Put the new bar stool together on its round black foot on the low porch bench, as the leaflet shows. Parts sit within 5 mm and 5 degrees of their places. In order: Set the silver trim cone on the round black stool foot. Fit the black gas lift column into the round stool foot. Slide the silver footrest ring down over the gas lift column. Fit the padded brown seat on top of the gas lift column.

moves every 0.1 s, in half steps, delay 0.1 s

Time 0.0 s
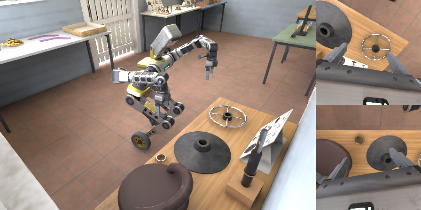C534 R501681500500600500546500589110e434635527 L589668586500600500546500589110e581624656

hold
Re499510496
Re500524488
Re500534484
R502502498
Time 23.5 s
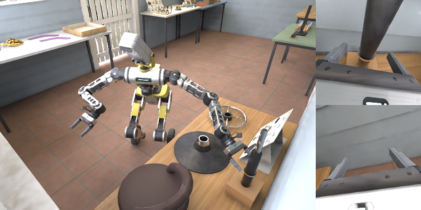C534 R359715492438534429425500566109e350698589 L613719421552538423417500444110e582687535

L521502471
L513502478
L506500489
L503500496
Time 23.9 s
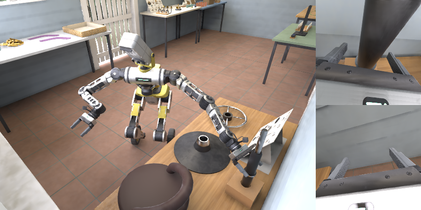C534 R359715492438534429425500566109e350698589 L617719415552538423417500444110e574687526

hold
L500500500
L500500500500500500460
L500500500500498500460
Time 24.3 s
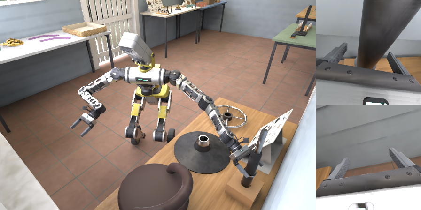C534 R359715492438534429425500566109e350698589 L618719414552538423417500444110e573687525

L500500500500500500460
L500500500500500500460
L502500502500500500460
L500500500500500500490
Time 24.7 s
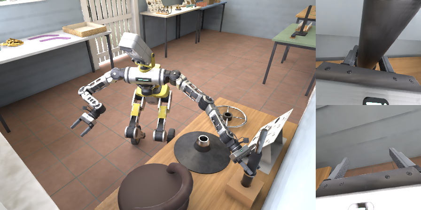C534 R359715492438534429425500566109e350698589 L618719414552538423417500444049e573687525

L500498500500500500490
L500488500500500500490
L500472500
L500438500
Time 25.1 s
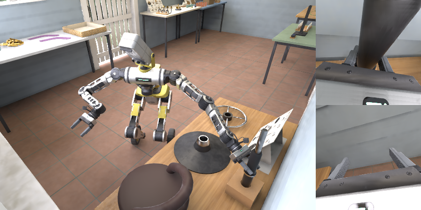C534 R359715492438534429425500566109e350698589 L618719414552538423417500444050e573687525

L498410500
L498396500
L498396500
L494408501
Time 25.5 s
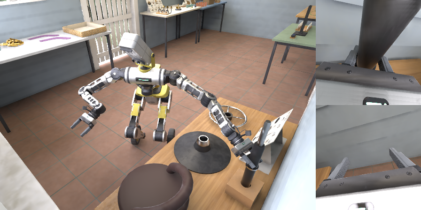C534 R359715492438534429425500566109e350698589 L618704414552538424417500444050e577681527

L487428504
L473448504498502498500
L461464506498504498500e514486512
R500500500 L444482510498504500500
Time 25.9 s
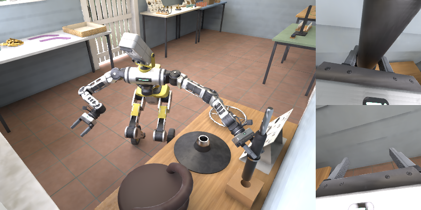C534 R359715492438534429425500566109e350698589 L615689415552538423417501444050e579676528

L427496515498506500500
L412504517500506500500
L406506518500506500500
L410506517500506500500
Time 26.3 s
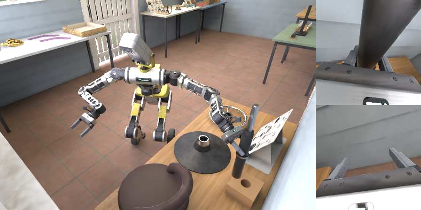C534 R359715492438534429425500566109e350698589 L600688418549538421415501447050e583676532

L423506515500506500500
L446502510
L467498505498502500500
L486496502
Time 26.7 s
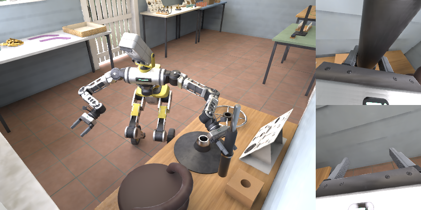C534 R359715492438534429425500566109e350698589 L584690421546538419413501451050e583677532

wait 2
L498494502
hold
R500496502 L500490502
R500486502e500486500 L500480502e502484500
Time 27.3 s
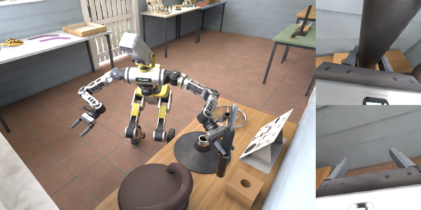C534 R359715492438534429425500566109e350698588 L581690421545537419413500451050e582678532

R498472500e500470500 L500466502e502468500
R498460500e500460500 L500452502e500460500
R500450500e500456500 L500444502e500456500
R500450502e500456500 L498444502e500454500
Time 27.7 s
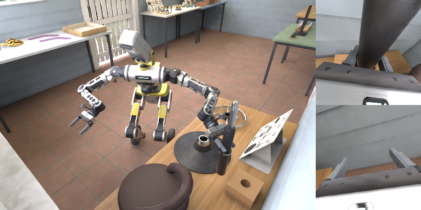C534 R359711492438534429425500566109e350693588 L581686421545537419413500451050e583672532

R500454502e500456500 L498448502e500456500
R500456502e500456500 L498452502e500456500
R500456500e500456500 L500450502e500456500
R500458500e500456500 L500452502e500456500
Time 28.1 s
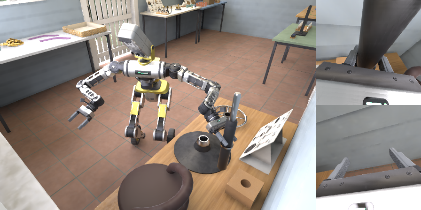C534 R359700492438535429425500566109e350683588 L581675421545537419413500451050e582662532

R500458500e500456500 L500452502e500454500
R500456502e500456500 L498452502e500454500
R500462502e500458502 L500454502e502456500
R498472502e502464502 L500466502e502462502
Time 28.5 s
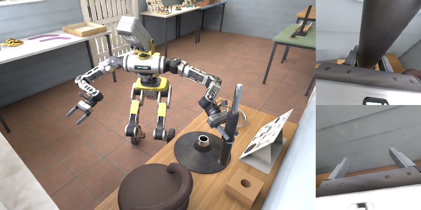C534 R359690492438534429425500566109e350673588 L581665421545537419413500451050e582652532

Re502480502 L500482502
R500498500
hold
hold
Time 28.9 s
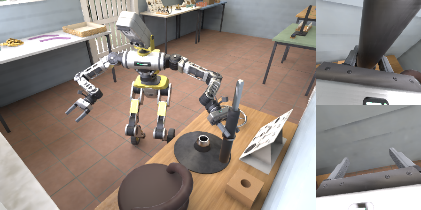C534 R359686492438535429425500566109e350668589 L581660421545537419413500451050e583648532

hold
hold
B496500499
B488500498
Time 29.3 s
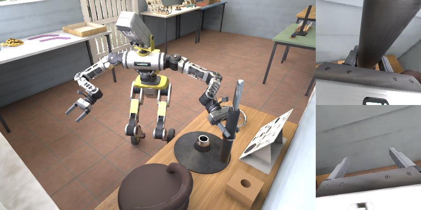C534 R359685492438535429425500566109e350668589 L581660421545537419413500451050e583648532

B478500496
B469500493
B460500491
R500498502 B453501490
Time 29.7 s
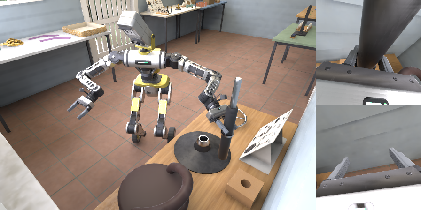C534 R360685502437535430426500567109e351668599 L581661428544537419412500452050e583648540

B446501489
B441501487
B437500486
B435501486
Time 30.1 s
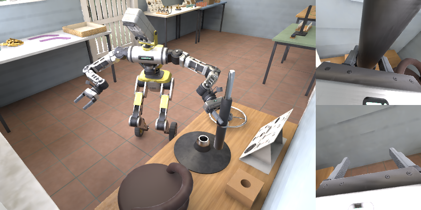C534 R361685529435534432428500569109e356668626 L580660447541537417410500455050e586648559

B433501486
B433501486
B435501486
B439501486
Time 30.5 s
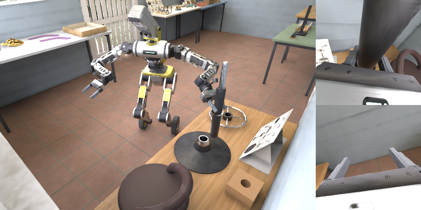C534 R364685563432534435431500572109e364668660 L579660472538537415409500459050e590648583

B443501487
B448500489
B455500490
B463500492
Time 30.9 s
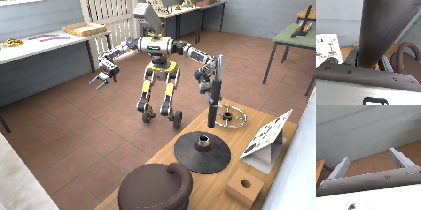C534 R368685589430534438434500575109e372668689 L579660491535537414407500463050e595648603

B472500494
B481500496
B491500498
hold
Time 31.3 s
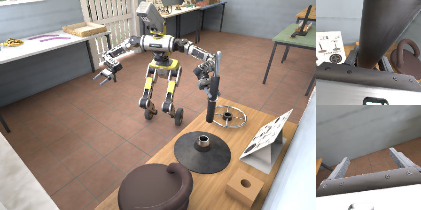C534 R371685608428534439436500576109e376668704 L580660504533537413406500465050e598648614

hold
hold
hold
hold
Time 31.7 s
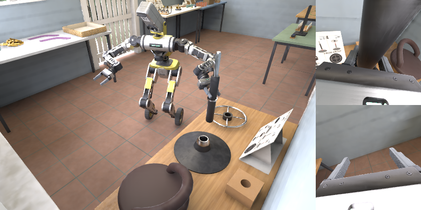C534 R371685608428534440436500577109e376668705 L580660504533537413406500465050e598648614

L489498504500502500500
L474504508500504500500
L451514515500508500500
L430522520500510500500
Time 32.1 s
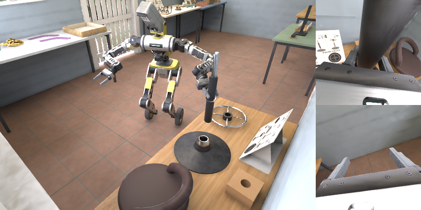C534 R371685608428534440436500577109e376668705 L576662505531537413406500467050e597648614

L416526524500512500500
L409530525500514500500
L407530524500516502500
L409530525502514502500
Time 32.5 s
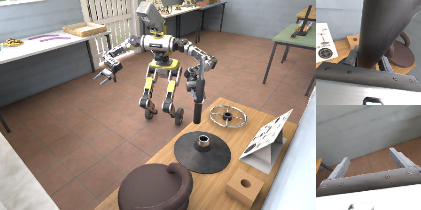C534 R371685608428534440436500577109e376668705 L557669510522537410403500477050e595652613

L409528525500514500500
L409530525500514500500
L418528524500514500500
L430520522500512500500
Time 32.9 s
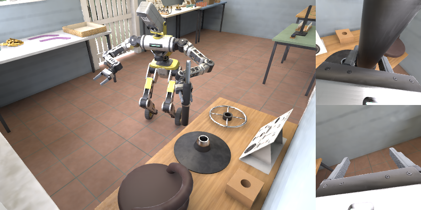C534 R371685608428534440436500577109e376668705 L537677516512538408401500487050e589657610

L453512515500508500500
L473504508500504500500
L487498504500502500500
L495496503
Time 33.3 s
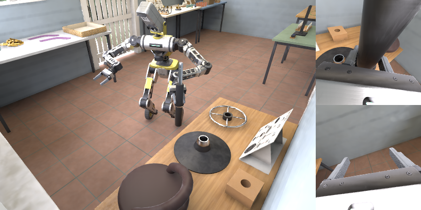C534 R371685608428534440436500577109e376668705 L528680518507538408400500493050e585660608

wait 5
L500492500
hold
hold
hold
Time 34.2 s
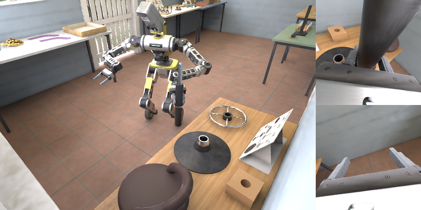C534 R371685608428534440436500577109e376668705 L528680518507538408400500493050e585660608

L511496496
L526496488
L551498473
L568498462
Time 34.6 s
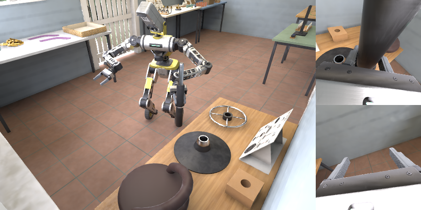C534 R371685608428534440436500577109e376668705 L531680516507538408400500493050e586660609

L584498452
L590498451
L590500451
L586500452
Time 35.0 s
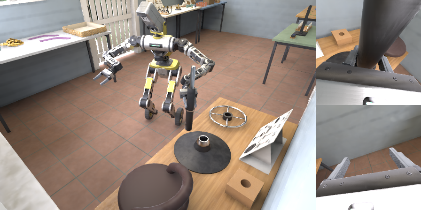C534 R371685608428534440436500577109e376668705 L545681507507538408400500493050e591657611

L571500460
L555502472
L537504481
L529502484
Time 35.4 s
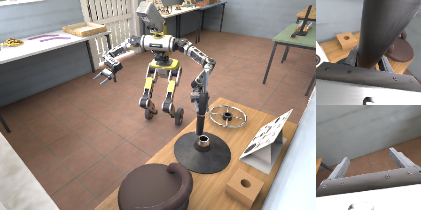C534 R371685608428534440436500577109e376668705 L562683497506538408400500493050e592655612

L524506487
L522510489
L513518494
L504524499
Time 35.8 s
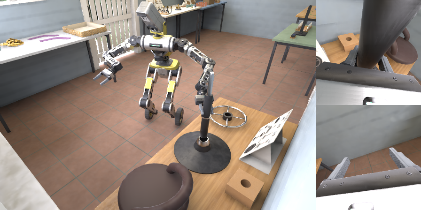C534 R371685608428534440436500577109e376668705 L570686493507538408400500493050e591656611

L500526502
L499526504
L499526504
L500528502
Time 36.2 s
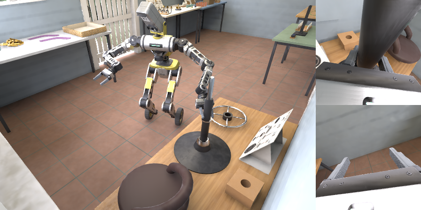C534 R371685608428534440436500577109e376668705 L570692493507538408400500493050e589658611

L500526502
L500526502
L500528502
L500532502
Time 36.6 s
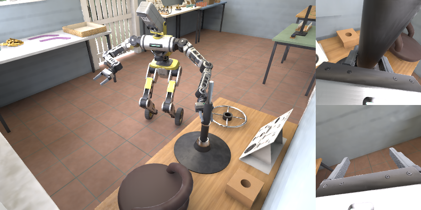C534 R371685608428534440436500577109e376668705 L570700493506538408400500493050e587662611

L499554504
L499578504
L499588504
L499582506
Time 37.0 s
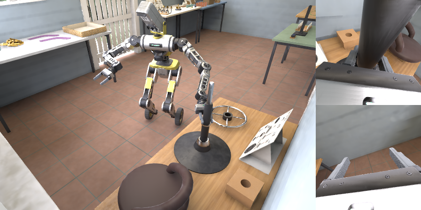C534 R371685609428534439436501577109e376668705 L570702492507535407400500492049e584665611

L500534500
L500500502
hold
hold
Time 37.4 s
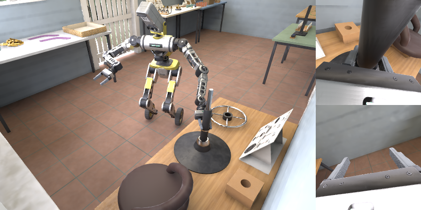C534 R371685608428534440436500577109e376668705 L570716493507538408400500493049e579670610

L500492502
hold
L500498500500500500540
L500498500500500500540
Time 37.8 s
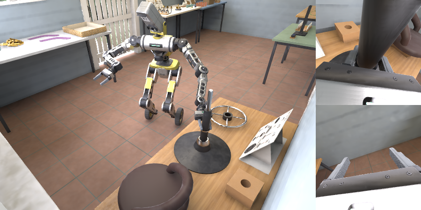C534 R371685608428534440436500577109e376668705 L570716493507538408400500493049e579670610

L500496500498500500540
L500508502500500500528
L500506502
hold
